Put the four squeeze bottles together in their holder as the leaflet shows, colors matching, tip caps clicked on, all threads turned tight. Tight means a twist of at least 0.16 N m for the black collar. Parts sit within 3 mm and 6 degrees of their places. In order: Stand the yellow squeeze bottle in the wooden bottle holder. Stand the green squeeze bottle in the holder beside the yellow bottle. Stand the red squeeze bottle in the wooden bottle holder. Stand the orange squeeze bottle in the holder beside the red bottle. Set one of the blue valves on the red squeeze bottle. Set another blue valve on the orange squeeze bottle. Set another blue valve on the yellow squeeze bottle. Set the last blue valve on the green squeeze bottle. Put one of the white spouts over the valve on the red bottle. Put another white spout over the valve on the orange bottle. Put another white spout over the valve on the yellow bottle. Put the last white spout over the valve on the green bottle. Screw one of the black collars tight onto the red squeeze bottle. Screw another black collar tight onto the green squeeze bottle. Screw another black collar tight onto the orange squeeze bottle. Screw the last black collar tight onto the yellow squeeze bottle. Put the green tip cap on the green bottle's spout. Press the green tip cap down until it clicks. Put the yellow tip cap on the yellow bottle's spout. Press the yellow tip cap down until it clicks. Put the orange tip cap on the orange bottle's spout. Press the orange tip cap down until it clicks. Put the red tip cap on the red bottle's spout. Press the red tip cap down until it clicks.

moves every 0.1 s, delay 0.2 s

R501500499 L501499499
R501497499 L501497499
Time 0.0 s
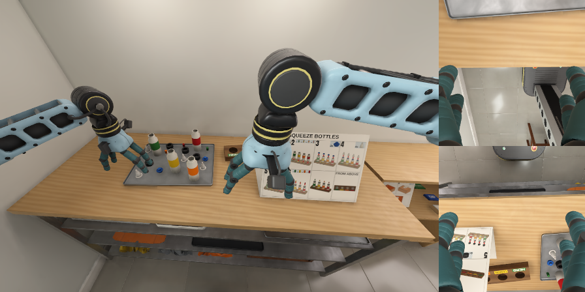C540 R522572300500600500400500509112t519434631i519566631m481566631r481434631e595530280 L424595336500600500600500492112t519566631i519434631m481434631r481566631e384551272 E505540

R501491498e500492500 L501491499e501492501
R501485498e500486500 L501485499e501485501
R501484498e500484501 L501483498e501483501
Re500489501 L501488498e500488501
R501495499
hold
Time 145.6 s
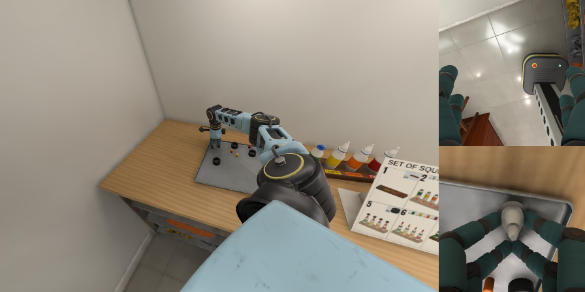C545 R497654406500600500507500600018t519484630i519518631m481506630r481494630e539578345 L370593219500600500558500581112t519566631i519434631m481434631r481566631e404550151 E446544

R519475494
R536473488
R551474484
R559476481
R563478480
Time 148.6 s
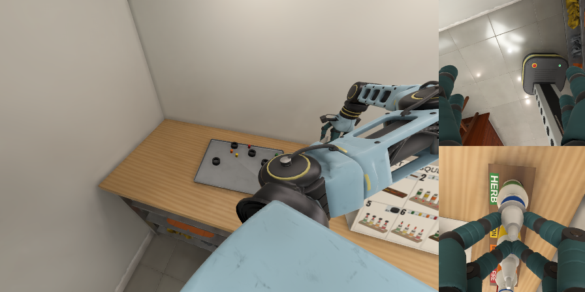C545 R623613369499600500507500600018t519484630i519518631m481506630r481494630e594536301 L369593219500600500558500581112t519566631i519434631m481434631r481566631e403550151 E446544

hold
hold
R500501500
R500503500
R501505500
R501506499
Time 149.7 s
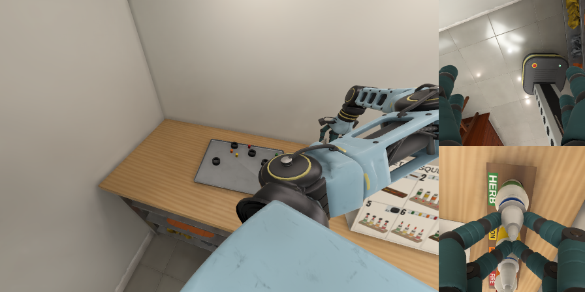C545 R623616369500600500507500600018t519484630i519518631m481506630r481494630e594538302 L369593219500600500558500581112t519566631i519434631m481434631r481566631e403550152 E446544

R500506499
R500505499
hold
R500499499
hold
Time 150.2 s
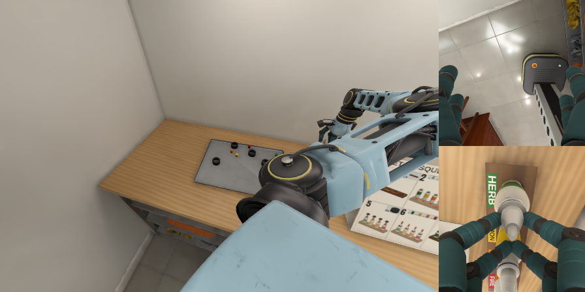C545 R623618369500600500507500600018t519484630i519518631m481506630r481494630e594539303 L369593219500600500558500581112t519566631i519434631m481434631r481566631e403550152 E446544

hold
hold
hold
hold
Rt500507498i500487495m500490495r500510495
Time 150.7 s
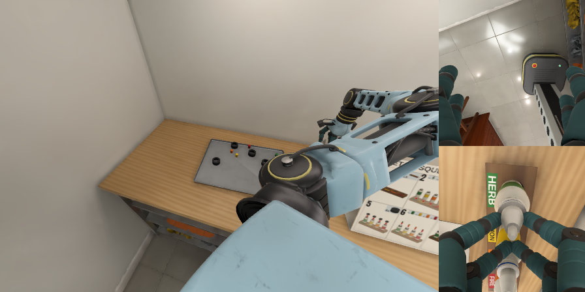C545 R623618369500600500507500600018t519484630i519518631m481506630r481494630e594539302 L369593219500600500558500581112t519566631i519434631m481434631r481566631e403550152 E446544

Rt500503499i500495498m500496498r500504498
Rt500499500i500501500m500501500r500499500
R500498499t500497500i500503500m500503500r500497500
R500491499t500495500i500505500m500505500r500495500
R498483499t500485500i500515500m500520500r500480500
R488475498500496500500t500488500i500512500m500520501r500480501
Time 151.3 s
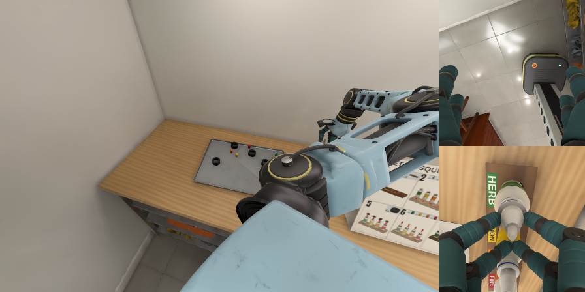C545 R623618369500600500507500600023t519481631i519520631m481508630r481492630e594538302 L369593219500600500558500581112t519566631i519434631m481434631r481566631e403550152 E446544

R474473497500490500500t500494500i500506500
R458479496500484500500
R448488496500481500500m500504500r500496500
R442497499500479500500
R441504504500478501500i500499500
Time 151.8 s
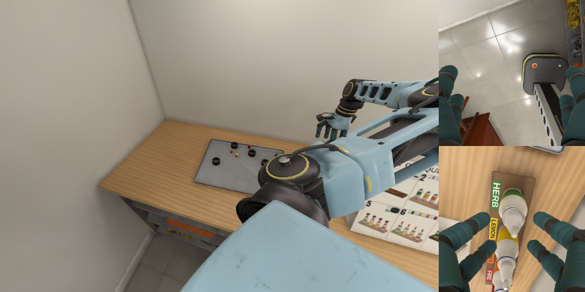C545 R613609369500600500495500600044t519470631i519530631m481527631r481473631e593531297 L369593219500600500558500581112t519566631i519434631m481434631r481566631e403550152 E446544

R442509510499477501500
R444513515499477501500
R445515519500477501500
R445516521500477501500
R446517524500477501500
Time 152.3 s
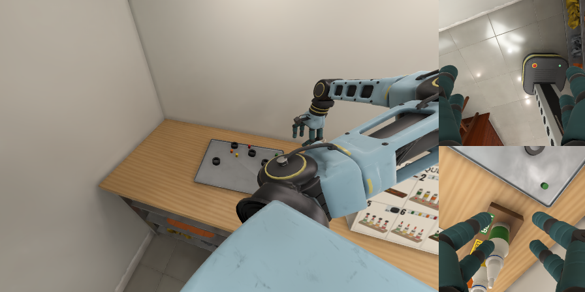C545 R589611372501600500464501593043t519471631i519529631m481529631r481471631e592531302 L369593219500600500558500581112t519566631i519434631m481434631r481566631e403550152 E446544

R446519525500478501500
R447520527500478500500
R447520528501478500500
R448520529501477500500
R448520529501477501500
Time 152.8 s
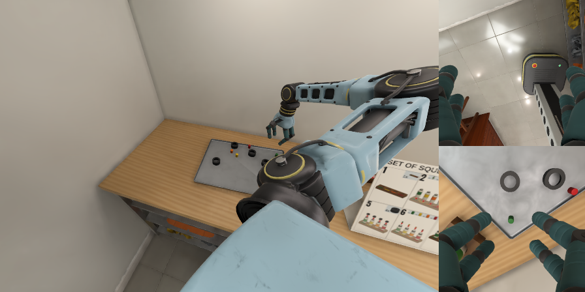C545 R566619383501600499435501576043t519471631i519529631m481529631r481471631e586538317 L369593219500600500558500581112t519566631i519434631m481434631r481566631e403550151 E446544

R448520529501477501500
R447520529501478501500
R447520529501478500500
R448521529501478500500
R451522528501479500500
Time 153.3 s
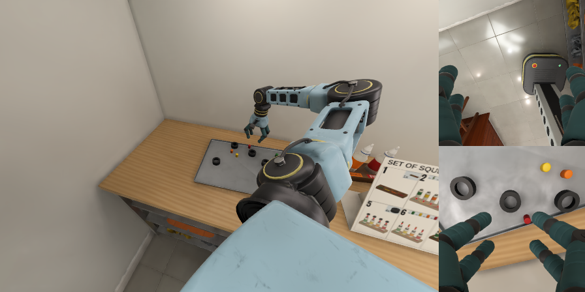C545 R544628396500600499414501550043t519471631i519529631m481529631r481471631e575551333 L369593219500600500558500581112t519566631i519434631m481434631r481566631e403550151 E446544

R457523525501481500500
R470523517501487500500
R483521509501493500500
R494514503
R499507500501499500500
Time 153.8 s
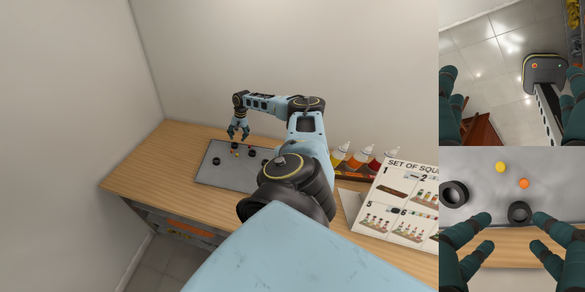C545 R526638406500600499403501526042t519471631i519529631m481529631r481471631e561564342 L370593219500600500558500581112t519566631i519434631m481434631r481566631e404550151 E446544

hold
hold
R501499499
hold
hold
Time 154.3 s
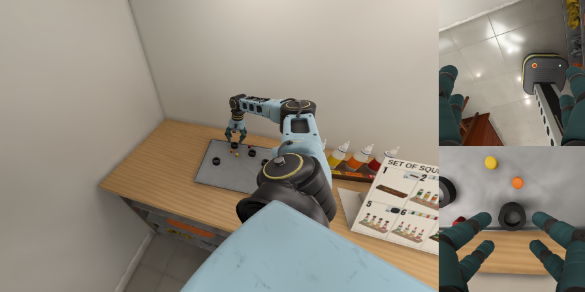C545 R525641407501600499403501524042t519471631i519529631m481529631r481471631e560565343 L370593219500600500558500581112t519566631i519434631m481434631r481566631e403550151 E446544

hold
R501498499
hold
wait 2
R500506498
R500514498
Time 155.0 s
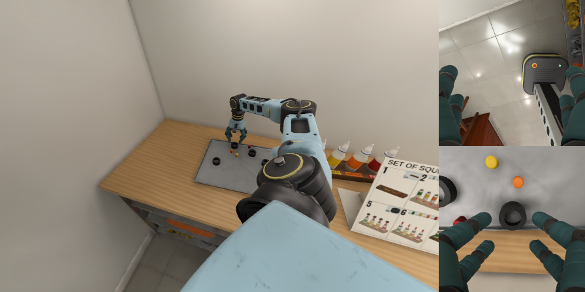C545 R525641407501600500403501524042t519471631i519529631m481529631r481471631e560565342 L370593219500600500558500581112t519566631i519434631m481434631r481566631e403550151 E446544

R500525498
R501530499
R501529499
R501523498
R500513498
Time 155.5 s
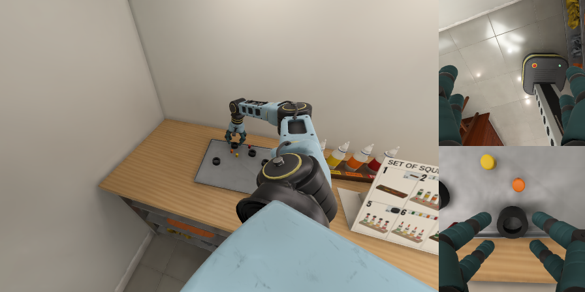C545 R525649407501600499403501524042t519471631i519529631m481529631r481471631e557569343 L370593219500600500558500581112t519566631i519434631m481434631r481566631e403550151 E446544

hold
hold
hold
hold
hold
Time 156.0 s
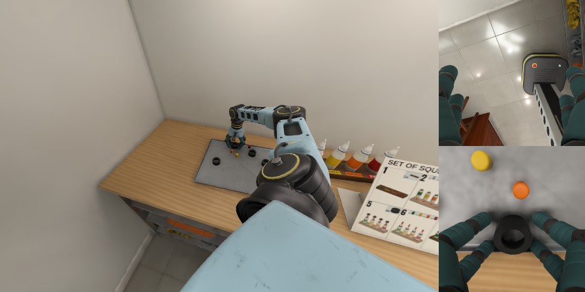C545 R525654407501600500403501524042t519471631i519529631m481529631r481471631e556570343 L370593219500600500558500581112t519566631i519434631m481434631r481566631e403550151 E446544

R500499499
R499500499
hold
R500499499
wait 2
Rt500505500i500495500m500495500r500505500
hold
Rm500495500r500505500
Rt500505500i500495500m500495500r500505500
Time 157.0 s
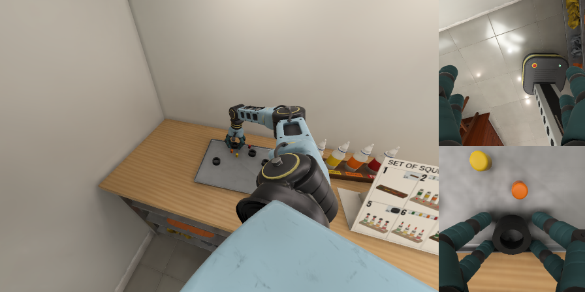C545 R525654407500600500403501524039t519473631i519528631m481527631r481473631e556570343 L370593219500600500558500581112t519566631i519434631m481434631r481566631e403550151 E446544

Ri500495500m500495500r500505500
Rt500504500i500495500m500495500r500505500
Rt500504500i500495500m500499500r500501500
Rt500504500i500495500
Rt500505500i500498500
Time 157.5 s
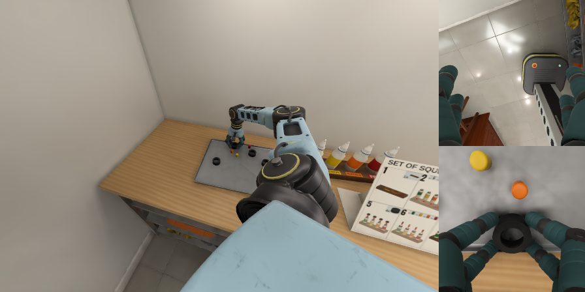C545 R525654407501600500403501524026t519479631i519521631m481522632r481478632e556570343 L370593219500600500558500581112t519566631i519434631m481434631r481566631e403550151 E446544

R500498499t500504499i500493498m500491497r500509497
R501490499t500510496i500482493m500479492r500521492
R504481498501499500500t500513494i500477490m500474489r500526490
R519472494501496500500m500475490r500524490
R536468489500492500500i500480491r500523491
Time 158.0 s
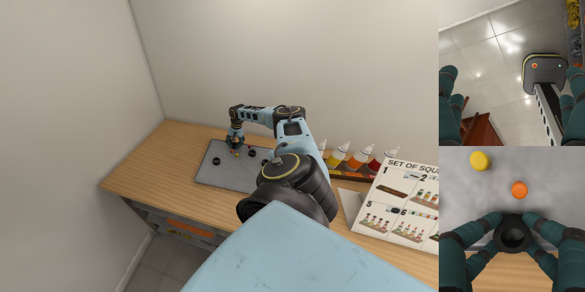C545 R525652407501600500403501524018t519483630i519517631m481521631r481479631e557569343 L370593219500600500558500581112t519566631i519434631m481434631r481566631e403550151 E446544

R551467484500488500500t499512495i500479490m500475489r500525489
R559468482499486500500t499514494i500476488m500472487r500528487
R562469482499485500500t499516493i500473486m500470485r500530485
R563470482499485500500t499517492i500472485m500468484r500532484e530465475
R563470481499485500500
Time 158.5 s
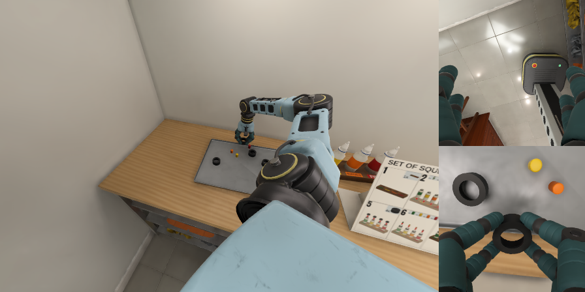C545 R542640402501600501401501511016t519484630i519516630m481520631r481480631e572554336 L370593219500600500558500581112t519566631i519434631m481434631r481566631e403550151 E446544

R563470481500485500500t499516493
R563470481500486500500
R563471481499486500500
R563471481499486500500
R563471481499485500500
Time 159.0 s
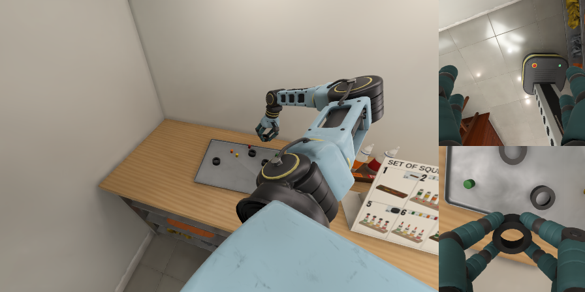C545 R568627395500600501401500489016t519484629i519516630m481520631r481480631e582541324 L369593219500600500558500581112t519566631i519434631m481434631r481566631e403550151 E446544

R562470482500485500500
R562470482500485500500
R562470482500485499500
R562470481500485499500
R562471481500485499500
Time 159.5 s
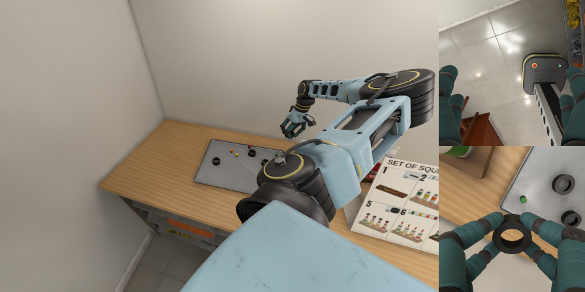C545 R594615388499600501405500468016t519484629i519516630m481520631r481480631e588537314 L369593219500600500558500581112t519566631i519434631m481434631r481566631e403550151 E446544

R562471482500486500500
R560473482500486500500
R556477483499487499500
R544488487499490499500
R530499491500493499500
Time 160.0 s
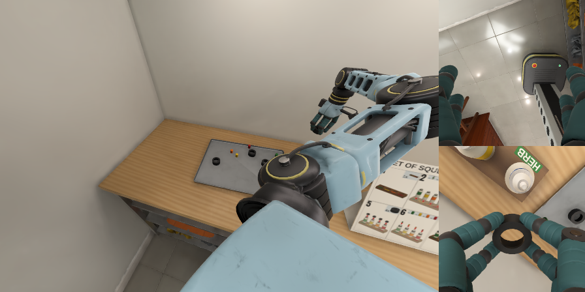C545 R620603380499600501414500448016t519484629i519516630m481520631r481480631e591539310 L369593219500600500558500581112t519566631i519434631m481434631r481566631e403550152 E446544

R515504496
R506503497500498499500
hold
hold
R500499499
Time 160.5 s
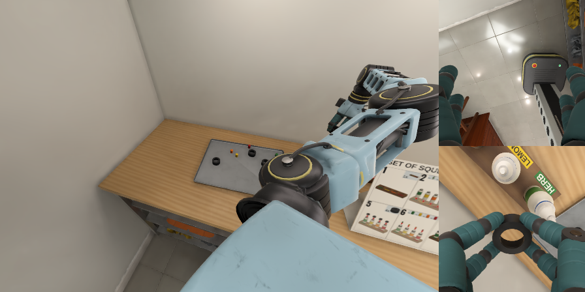C545 R630602378500600500419500441016t519484629i519516630m481520631r481480631e591542312 L369593219500600500558500581112t519566631i519434631m481434631r481566631e403550151 E446544

hold
hold
B497499500
B488496500
Ri501473486m501469485r501531485 B476492500
B463488500
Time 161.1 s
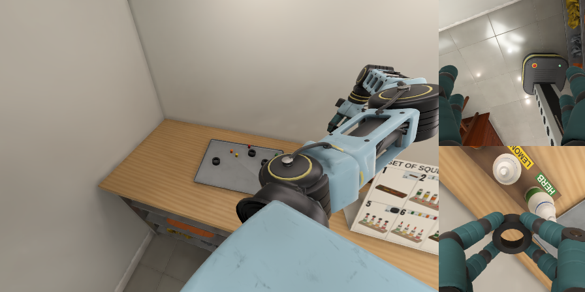C545 R631602377500600500419500441016t519484629i519516630m481520631r481480631e592542312 L370594219500600500558500581112t519566631i519434631m481434631r481566631e404550151 E446544

B453485500
Ri501473486m501469485r501531485 B445483500
Ri501473486m501469485r501531485 B440481500
Ri501473486m501469485r501531485 B438481500
Ri501473485m501469484r501531484 B439481500
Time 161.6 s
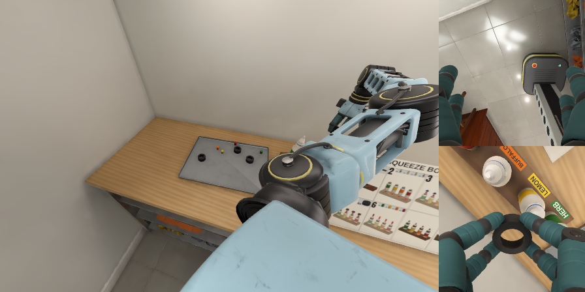C545 R630602377500600500419500441016t519484629i519516630m481520631r481480631e591542312 L370593219500600500558500581112t519566631i519434631m481434631r481566631e403550151 E446544

Ri501473485m501469484r501531484 B444482500
Ri501473486m501469485r501531485 B451484500
B460488500
B472491500
B485495500
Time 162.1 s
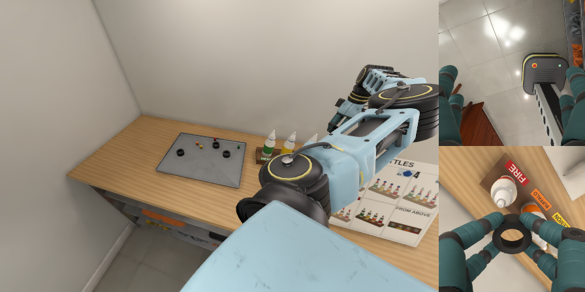C545 R630603378500600500419500441015t519484629i519516630m481520631r481480631e589542312 L369593219500600500558500581112t519566631i519434631m481434631r481566631e401550152 E446544

hold
hold
hold
hold
hold
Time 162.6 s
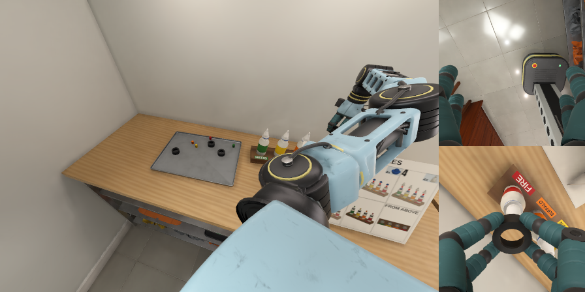C545 R630602377500600500419500441015t519484629i519516630m481520631r481480631e592542312 L369594219500600500558500581112t519566631i519434631m481434631r481566631e404550151 E446544

hold
hold
hold
hold
R499506498
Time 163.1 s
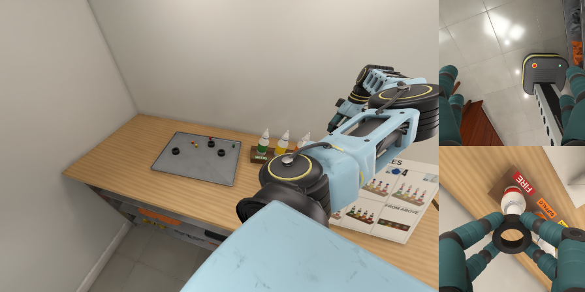C545 R630602378500600500419500441015t519484629i519516630m481520631r481480631e590542312 L369593219500600500558500581112t519566631i519434631m481434631r481566631e403550151 E446544

R499513496
R500524496
R500529497
R500529499
R500523499
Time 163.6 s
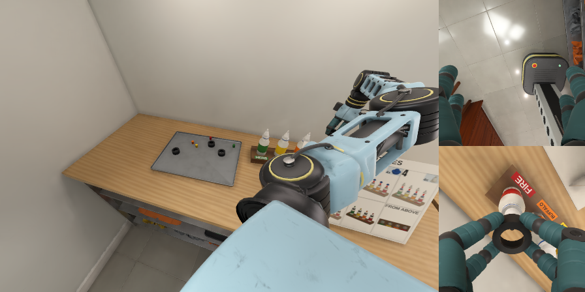C545 R630609377500600500419500441015t519484629i519516630m481520631r481480631e592544311 L369593219500600500558500581112t519566631i519434631m481434631r481566631e403550152 E446544

R500513499
hold
hold
hold
R501501498
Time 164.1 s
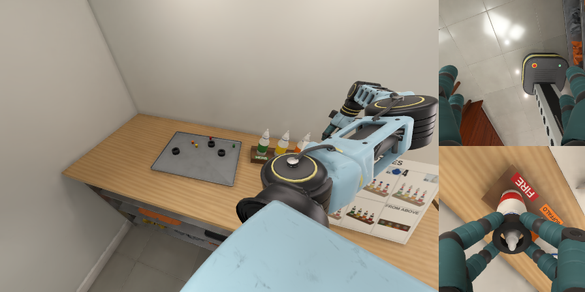C545 R630615377500600500419500441015t519484629i519516630m481520631r481480631e592547312 L369593219500600500558500581112t519566631i519434631m481434631r481566631e403550151 E446544

R501503498
R501505498
R500505499
R500505499
R500504499
R500505499
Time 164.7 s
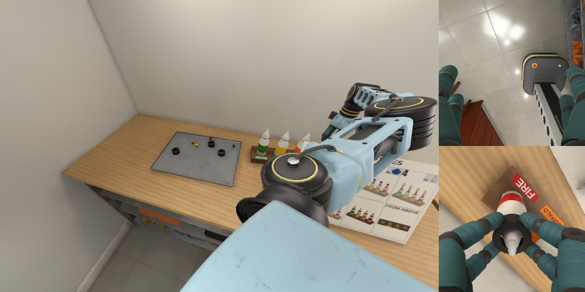C545 R630617377500600500419500441015t519484629i519516630m481520631r481480631e592548312 L369593219500600500558500581112t519566631i519434631m481434631r481566631e403550151 E446544

R500507499
R500506499
hold
hold
hold
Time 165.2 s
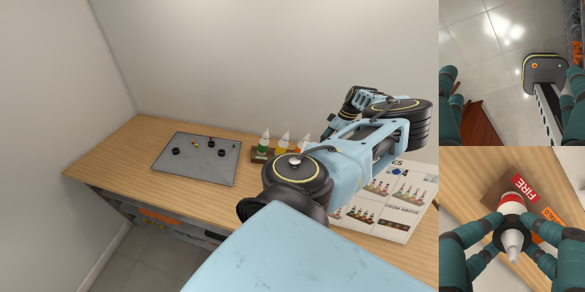C545 R630619377500600500419500441015t519484629i519516630m481520631r481480631e592549312 L369593219500600500558500581112t519566631i519434631m481434631r481566631e403550151 E446544

R501501499500507500500
R501502499500521500500
R501502499500538500500
R500502499500553500500
R500503499500563500500
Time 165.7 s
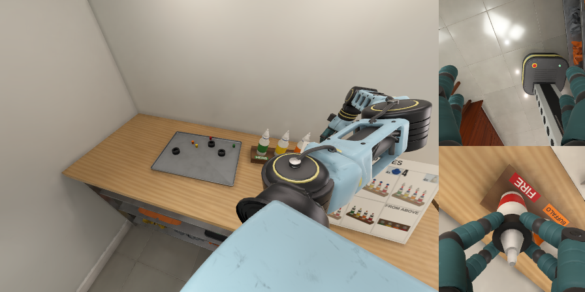C545 R630619377500600501409500458015t519485629i519516630m481520631r481480631e592549312 L369593219500600500558500581112t519566631i519434631m481434631r481566631e403550152 E446544

R500503499499568500500
R501503499499570501500
R501503500500571501500
R501503500500571500500
R501503499500571500500
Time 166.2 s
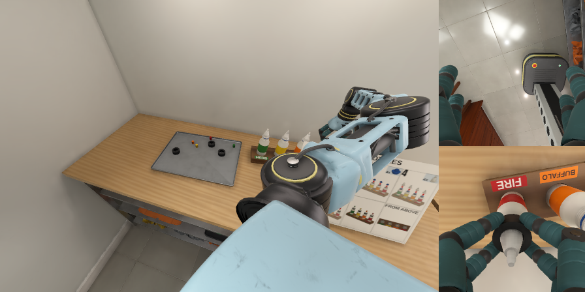C545 R630620377500600501414500550015t519485629i519516630m481520631r481480631e592548313 L369594219500600500558500581112t519566631i519434631m481434631r481566631e403550152 E446544

R501503499500570500500
R501504499500570501500
R501504500500570501500
R501504500500571501500
R501503499500571501500
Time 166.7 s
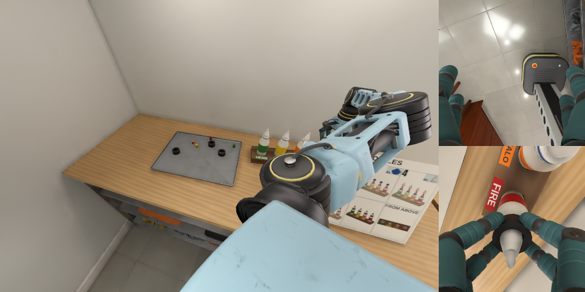C545 R630620377500600501498499600015t519485629i519516630m481520631r481480631e591546314 L369594219500600500558500581112t519566631i519434631m481434631r481566631e403550152 E446544

R501503499500571500500
R501504499500570500500
R501504499500570500500
R501503499500570501500
R501503499500571501500
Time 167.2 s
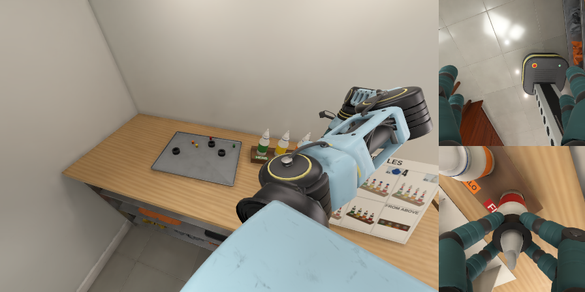C545 R630620377501600500585499553015t519485629i519516630m481520631r481480631e590545315 L369594219500600500558500581112t519566631i519434631m481434631r481566631e403550152 E446544

R501504499500571501500
R501504499500571500500
R501503499500570500500
R501503499500570500500
R501504499500562500500
